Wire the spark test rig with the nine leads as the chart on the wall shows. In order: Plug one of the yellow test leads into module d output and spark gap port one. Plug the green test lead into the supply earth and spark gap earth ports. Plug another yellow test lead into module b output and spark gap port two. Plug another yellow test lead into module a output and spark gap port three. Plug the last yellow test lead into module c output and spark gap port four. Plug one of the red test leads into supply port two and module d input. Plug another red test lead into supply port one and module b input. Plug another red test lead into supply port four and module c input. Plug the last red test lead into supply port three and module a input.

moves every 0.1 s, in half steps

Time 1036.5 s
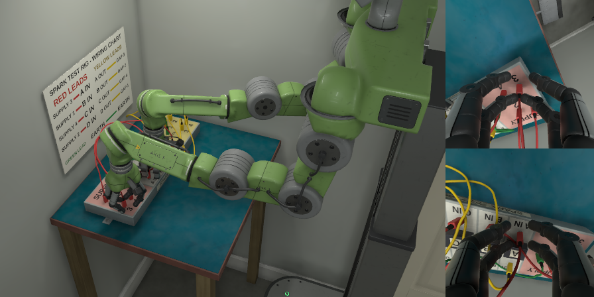C540 R449755524492600501492500400024t518480647i518520647m482521646r482479647e531690531 L433755489495600508420501439026t518521646i518479647m482491642r482509642e509699460

hold
Rm500488498r500513497
Rm500485495r500515495
Rm500485494r500515494
Rm500485493r500515493
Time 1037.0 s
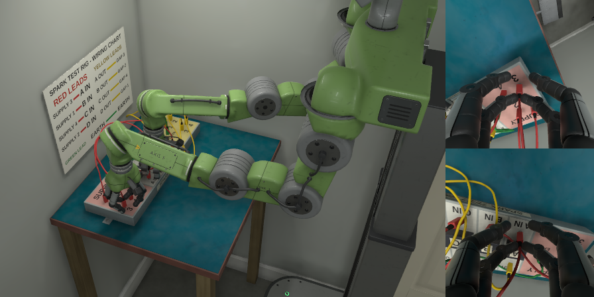C540 R449755524492600501492500400024t518480647i518520647m482509643r482491643e531690531 L433755489495600508420501439026t518521646i518479647m482491642r482509642e509699460

Rm500486493r500514493
Rm500486493r500514493
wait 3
R506502499 L503500503
R508506500 L503504505
R508512500 L503510503
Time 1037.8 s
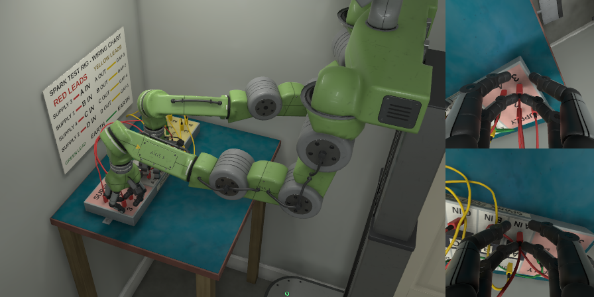C540 R449755524491600501492500400024t518480647i518520647m482509643r482491643e532691531 L433755490495600508421501439026t518521646i518479647m482491642r482509642e509699460

R508518500 L506516499
R510524500 L507520498
R510530500 L507526498
R510534502 L509532498
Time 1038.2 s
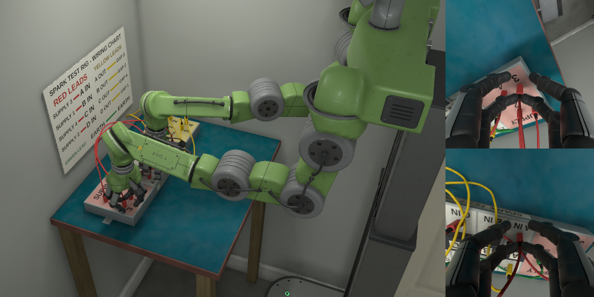C540 R450756524490599501492500400024t518480647i518520647m482509642r482491642e532692531 L433756490493599509420500439026t518521646i518479647m482491642r482509642e509700460

R509534504 L511534498
R505532503 L504528501
R502530499 L500526502497500495500
R507528498 L500524498
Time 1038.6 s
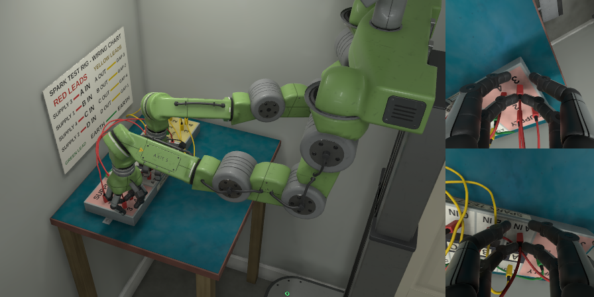C540 R449757524489599501492500400024t518480647i518520647m482509642r482491642e532692531 L433757490493599509421500439026t518521646i518479647m482491641r482510641e509700460

R511526496 L503522495
R506516499 L502512499
R502506500 L501502502
R501496502 L499494504
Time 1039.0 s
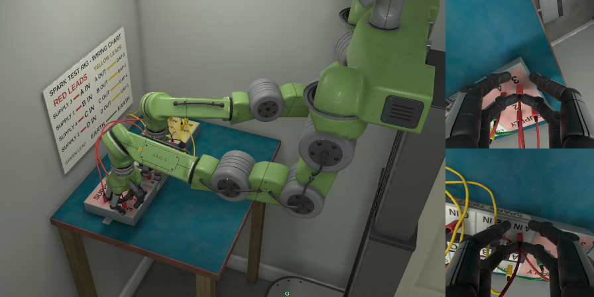C540 R449757524490600501492500400024t518480647i518520647m482509642r482491642e532692531 L433757489494599508421500439026t518521646i518479647m482491641r482509641e509700460

R502492500 L499488504
R502492500 L501488502
R504494501 L503492503
R506502499 L506500501
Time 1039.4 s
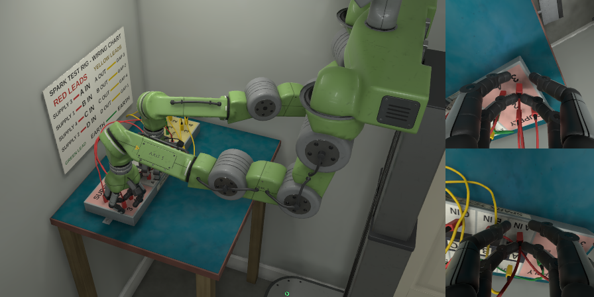C540 R449756524492600501492500400024t518480647i518520647m482509643r482491643e531691531 L432756490495600507421501439026t518521646i518479647m482491642r482508642e509699460

R506508499 L506506499m500514493
R506510499 L506508499
hold
hold
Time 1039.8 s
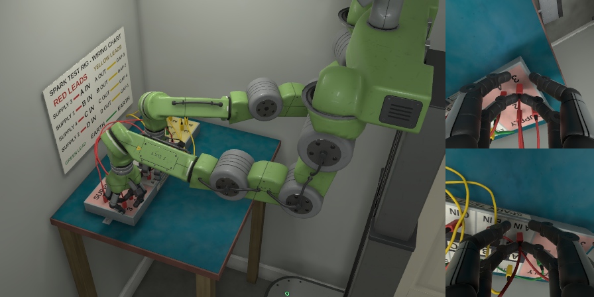C540 R449756524491600501492500400024t518480647i518520647m482509643r482491643e532691530 L433757490494600508421500439026t518521646i518479647m482491642r482509642e509699460

hold
hold
hold
R504508501t500501500m500507504r500493504 Lt500497500i500503500m500491504r500509504
Rt500505498i500494498m500503502r500497502 L502506500t500496499i500507498m500498503r500503503
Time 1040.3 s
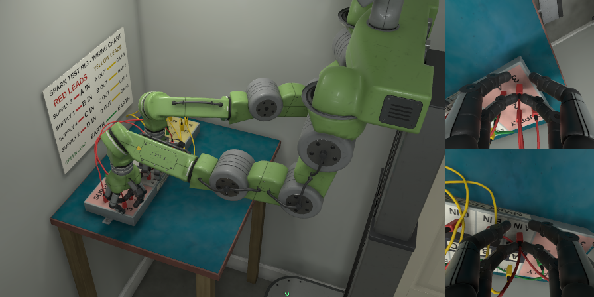C540 R449756524491600501492500400024t518480647i518520647m482509643r482491643e532691530 L433757490494600508421500439025t518520647i518479647m482491642r482509642e509699460

R502506500t500508497i500489496m500497500r500502500 Lt500489496i500516494m500507499r500493499
R502502500t500501500i500498500m500507502r500493502 L502500500t500492497i500513495m500509497r500491497
R504498501m500507503r500492503 Lt500501501i500497502m500494502r500506502
R504496501m500509503r500491503 L504494501m500493502r500508502
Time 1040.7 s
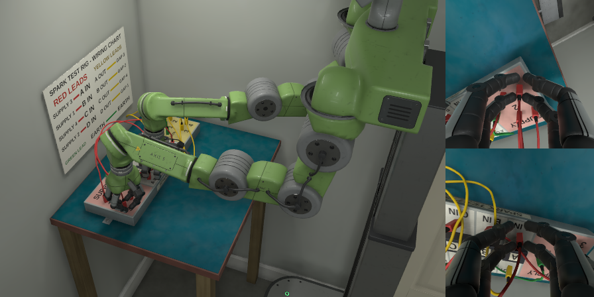C540 R449757524492600501492500400016t518484646i518516645m482515646r482485646e531691530 L432757490495600508421501439004t518512644i518492643m482488645r482512645e509699460

R504490501m500503501r500496502 L504488501m500492502r500508503
R504482501r500500501 L504482499m500496501r500504501
R506472501m500498499r500502499 L504472499m500499500r500500501
R508458500501500502500r500502499 L507458498501498502500m500501500r500499499
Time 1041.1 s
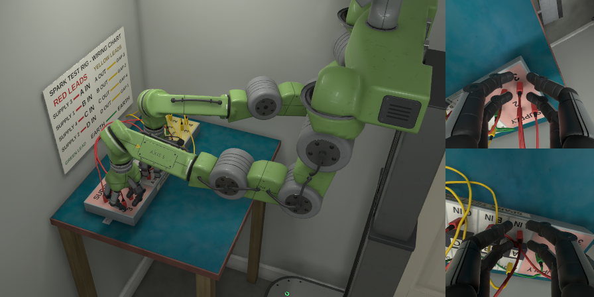C540 R449753524492600501492500400019t518482646i518517646m482518647r482481647e532690531 L433754490495600508421501439018t518517646i518483647m482481647r482519647e509698460

R511440496501500504500 L511438496503496503500
R514426495501498504500 L515424495503494503500
R513432497499500504500 L513432497m500501500
R511450498500500502500 L511450498501498502500
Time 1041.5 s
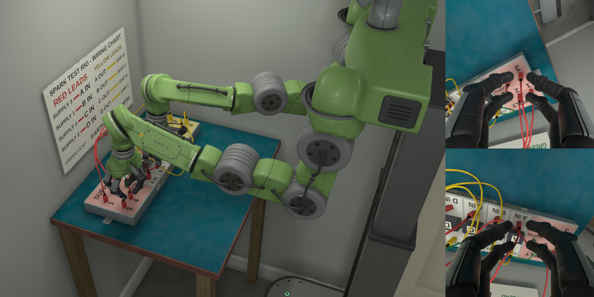C540 R451740523488599501492500400019t518482646i518517646m482517646r482483646e535686530 L435740489492599510423500437018t518517646i518483647m482482647r482518646e512693459

R506474501 L504474501
L502490500
hold
Re496524499
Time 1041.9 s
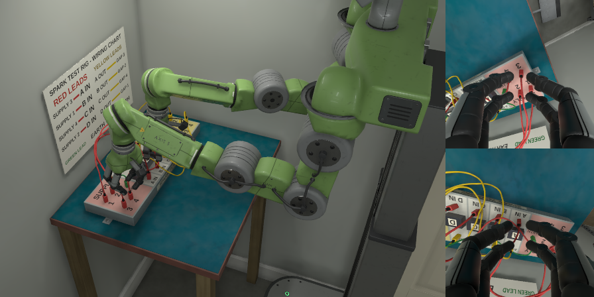C540 R451737523488599501492500400019t518482646i518517646m482517646r482483646e535684530 L435737489492599510423500436018t518517646i518483647m482482647r482518646e512692459

hold
L504498501
Rt500497500i500503500m500503500r500497500e498512500 Lt500503500i500497500m500497500r500503500
R507498504500500502500t500491500i500509500m500509500r500491500 L506498501500498500500t500509500i500491500m500492500r500508500
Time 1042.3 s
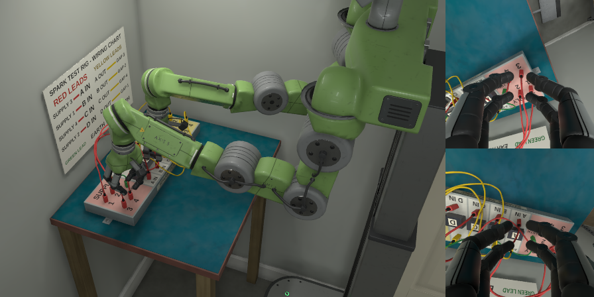C540 R451737523488599501492500400020t518482646i518518646m482518646r482482646e535686530 L435737489492599510423500436019t518518646i518483647m482482647r482518646e512691459

R514498512t500486500i500514500m500514500r500486500 L510498500t500514500i500486500m500486500r500513500
R524496522500500502500t500483500i500518500m500518500r500482500 L516496500502498500500t500517500i500482500m500483500r500517500
R532496530501498502500t500482500i500519500m500519500r500481500 L520494501503496503500t500518500i500481500m500481500r500519500
R538496538501498504500t500482500i500519500m500519500r500481500 L525496500t500518500i500481500m500481500r500519500
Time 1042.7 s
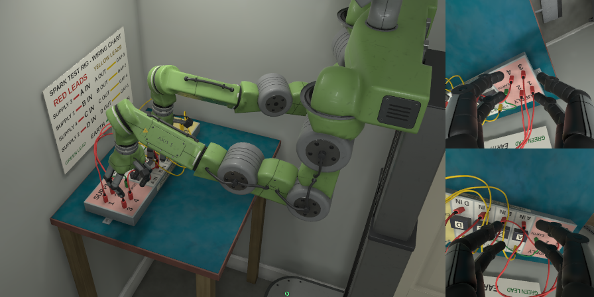C540 R455736527486599501493500400056t518463647i518535646m482535647r482465647e540689532 L437736489491599511424500435055t518536647i518465647m482465647r482535646e515692458

R541494543499500504500t500483500i500518500m500518500r500482500 L529496501501496502500t500517500i500482500m500482500r500518500
R543494545499500504500t500489500 L529494501503494503500
R545496546501500504500 L529496501503494503500
R545496546501500504500 L529494499503496503500
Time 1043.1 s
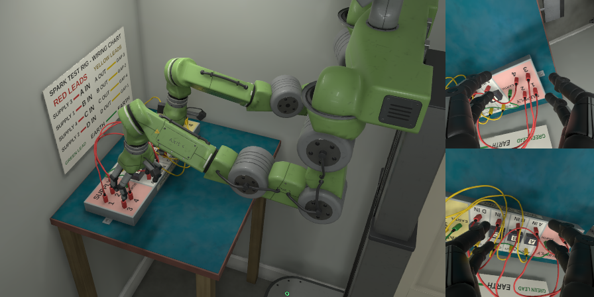C540 R463735537482598501493500400089t518447647i518552647m482552647r482448647e550693536 L443735489488598513427500432088t518552647i518448647m482448647r482552647e521694456

R543496543501498504500 L529494499503496503500
R543496543 L529496499503494503500
R543496543501500502500 L529496501
R543494543501500504500 L527496500501496502500
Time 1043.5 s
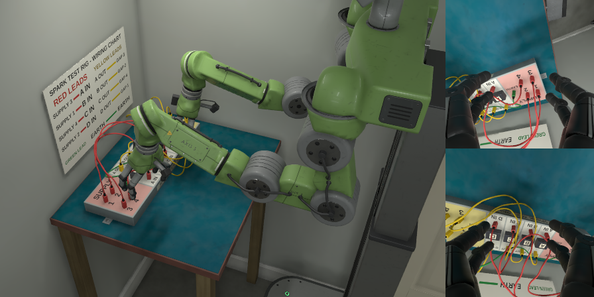C540 R472734546479598501494500400090t518447647i518553646m482553647r482447647e559695539 L449735489485598514429500429089t518553647i518447647m482448647r482552646e527695455

R545494544501500504500e521504505 L527494500503496503500e515536495
R545496546501500504500e519504507 L529496499503494503500e515540495
R545496544501500504500 L529496499503494503500e520524494
R545496544501500506500 L529496499503496503500e522514493
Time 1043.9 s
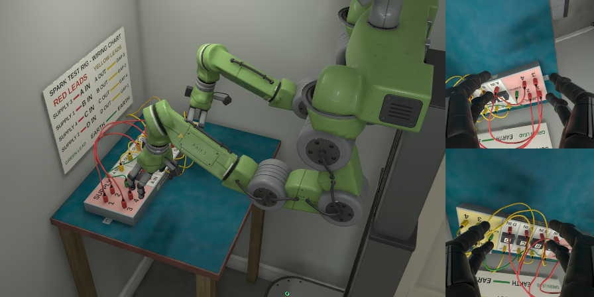C540 R481733556476597501494500400090t518447647i518553646m482553647r482447647e567698541 L454734489482597516432499427089t518553647i518447647m482448647r482552646e532701453

R545498544501498504500e518516504 L529496499503496503500e522514493
R543496543501498502500 L529494499504496501500e520512493
R541494543501500504500e514506503 L527494498504496501500e520512493
R543496543501500504500e512504503 L527496500503494503500e522514493
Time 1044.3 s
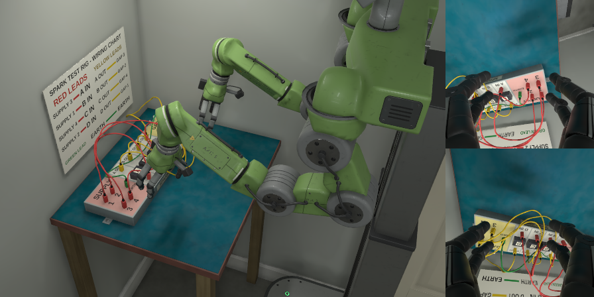C540 R489733566473596501495500400090t518447647i518553646m482553647r482447647e574702542 L460733489479596518434500425089t518553647i518447647m482448647r482552646e538705452

R543494543501500504500e514500503 L527496500e522512493
R540496538501500504500e514500501 L525496500501496502500e518512494
R533496533501500504500 L521496499501496502500e514510495
R524498522 L516498500502498500500e509510496
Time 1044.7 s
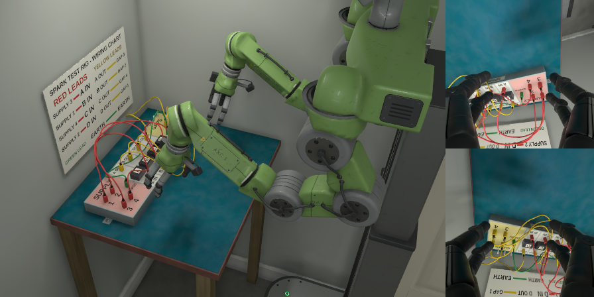C540 R496732573470595501495500400090t518447647i518553646m482553647r482447647e579703542 L464732490477595519437500422089t518553647i518447647m482448647r482552646e542707450

R515500514e502502500 L511498498502498500500e504508499
R508498508502500500500
L502500499
hold
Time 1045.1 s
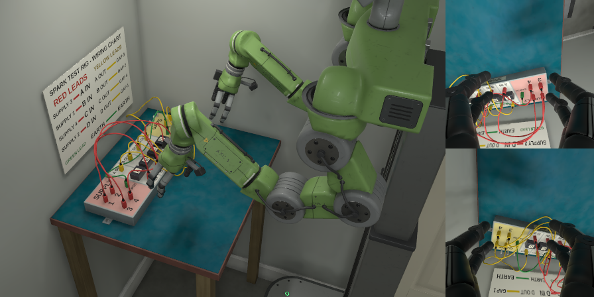C540 R499732576469595501495500400090t518447647i518553646m482553647r482447647e580704542 L466732490476595519438500422089t518553647i518447647m482448647r482552646e543708450

hold
L502498499
hold
R501498496
L501500496
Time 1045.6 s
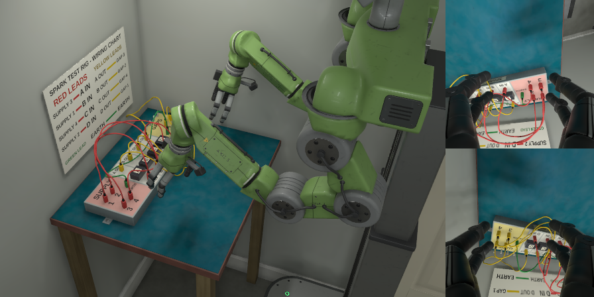C540 R499732576469595502495500400090t518447647i518553646m482553647r482447647e580704542 L466732490476595519438500422089t518553647i518447647m482448647r482552646e543708450

hold
hold
hold
hold
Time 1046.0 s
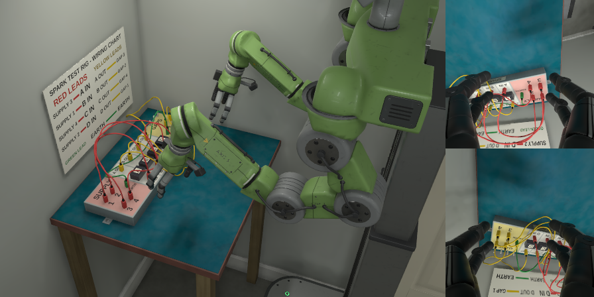C540 R499732576469595502495500400090t518447647i518553646m482553647r482447647e580704542 L466732489476595519438500422089t518553647i518447647m482448647r482552646e543708450

hold
hold
hold
hold
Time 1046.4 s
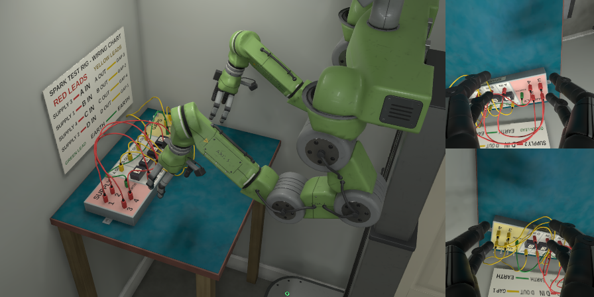C540 R499732576469595502495500400090t518447647i518553646m482553647r482447647e580704542 L466732489476595519438500422089t518553647i518447647m482448647r482552646e543708450

done
